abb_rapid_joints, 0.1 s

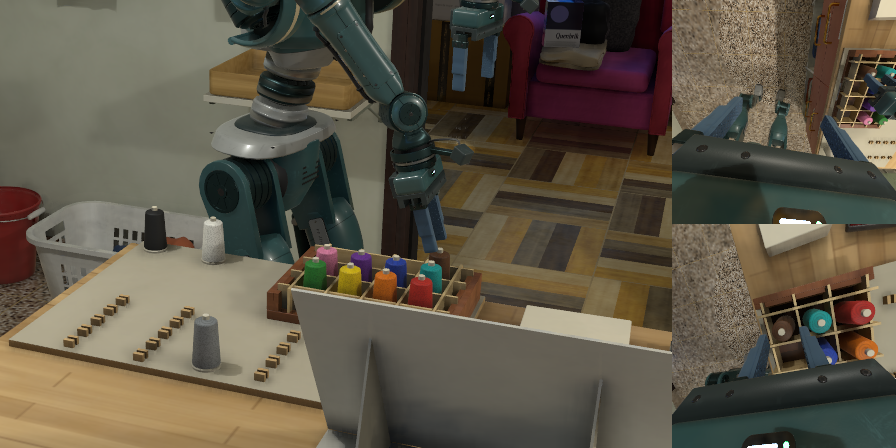R joints -55 137 13 106 -83 22 36, 474 -331 124, 28 8 -96, 19 -98 -2, 43. L joints 104 2 -89 84 -76 92 -97, 410 -75 323, 0 0 -100, 0 -100 0, 110. Torso joints 466. Base. Camera 1154 -1819 772, -47 81 -36, 86 51 3
T_ROB_R: MoveAbsJ [-54.6,137.2,12.8,105.5,-83.4,21.7,36.4], vmax, fine, tool0;
T_ROB_R: g_MoveTo 42.8;
T_ROB_L: MoveAbsJ [103.9,1.9,-89.4,84.0,-76.3,92.4,-97.4], vmax, fine, tool0;
T_ROB_L: g_MoveTo 110.0;
Set_torso [466.2];
Set_base [0.0,0.0,0.0];

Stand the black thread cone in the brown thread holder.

T_ROB_R: MoveAbsJ [-44.8,128.1,10.4,110.9,-78.3,30.5,31.7], vmax, fine, tool0;
T_ROB_R: g_MoveTo 50.8;
T_ROB_L: MoveAbsJ [103.9,1.9,-89.4,83.9,-76.2,92.5,-97.5], vmax, fine, tool0;
Set_base [0.0,-0.1,0.0];
